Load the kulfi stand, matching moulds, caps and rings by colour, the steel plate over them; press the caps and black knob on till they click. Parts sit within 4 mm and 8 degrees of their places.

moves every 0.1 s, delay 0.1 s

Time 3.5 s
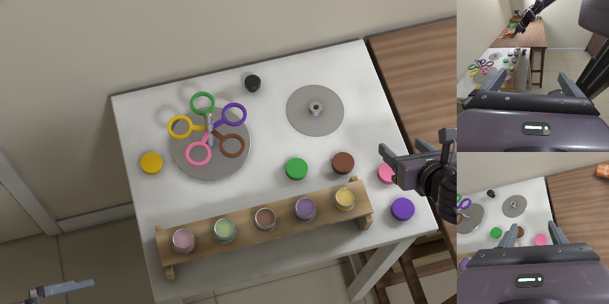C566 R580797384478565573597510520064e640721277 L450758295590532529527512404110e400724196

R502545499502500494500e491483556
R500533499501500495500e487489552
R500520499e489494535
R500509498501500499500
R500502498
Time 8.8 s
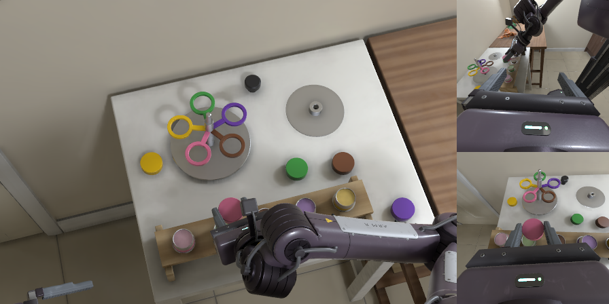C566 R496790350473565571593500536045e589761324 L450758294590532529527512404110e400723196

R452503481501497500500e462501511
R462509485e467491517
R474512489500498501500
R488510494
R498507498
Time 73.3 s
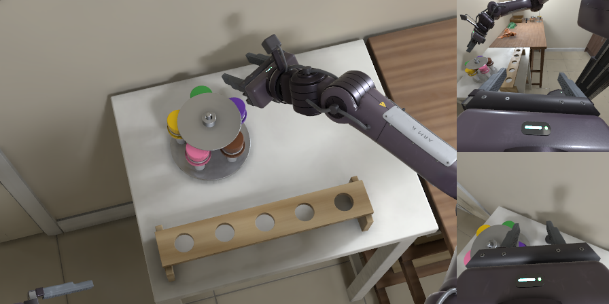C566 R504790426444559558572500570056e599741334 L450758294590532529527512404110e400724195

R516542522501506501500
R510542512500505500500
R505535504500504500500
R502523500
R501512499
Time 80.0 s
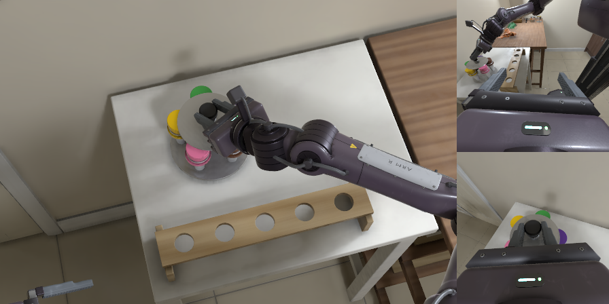C566 R487791401446558561575500566041e598746332 L450758295590532529527512404110e400724196

R501498499500500500500
R501497499
R502490498
R504481495
R512476486
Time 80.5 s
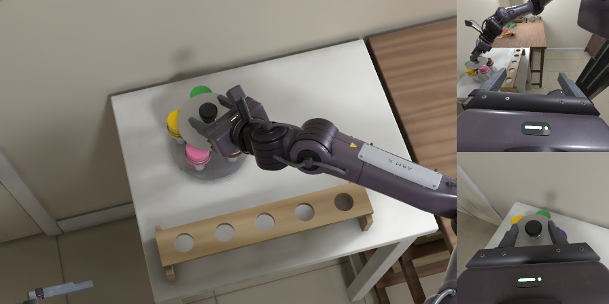C566 R487790401446559561575500566062e598745332 L449758294590532529527512404110e400724195

R521474477
R525476471
R525480471
R520485477
R514489483
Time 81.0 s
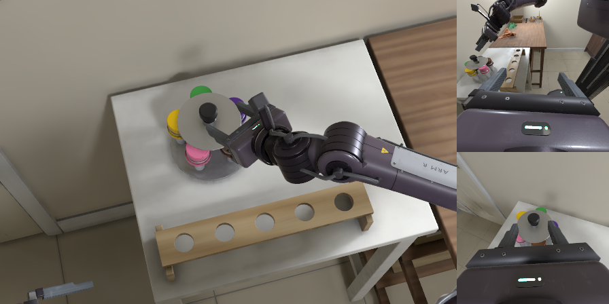C566 R497777389446558561575500566062e611735329 L450758294590532529527512404110e400724195

R509493490
R505496494
hold
hold
hold
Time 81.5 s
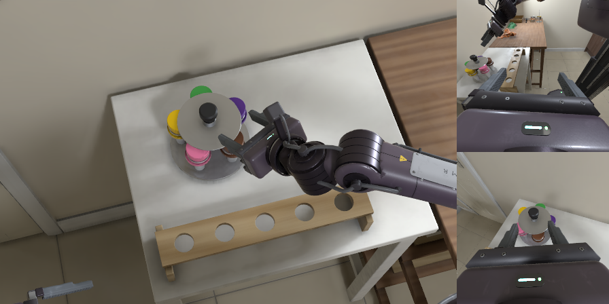C566 R502774384446559561575500566062e615729327 L449758294590532529527512404110e400724196

R501499499
hold
hold
hold
hold
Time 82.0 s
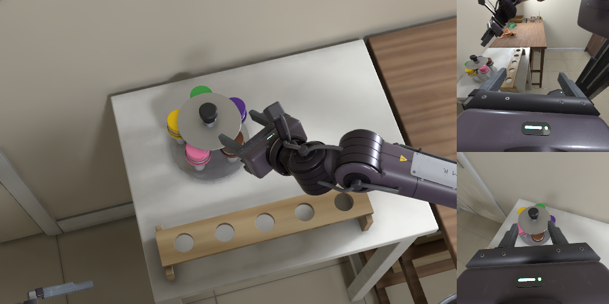C566 R502774384446559561575500566062e616729327 L450758294590532529527512404110e400724196

hold
hold
hold
hold
hold
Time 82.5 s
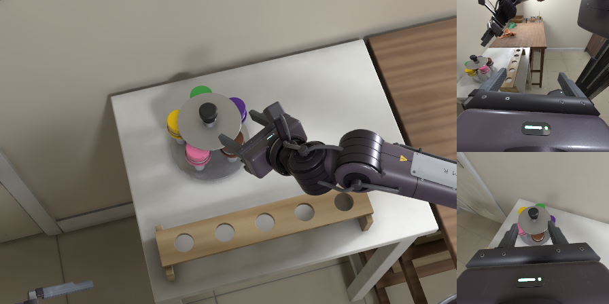C566 R502774384446559561575500566062e616729327 L450758294590532529527512404110e400724196

done
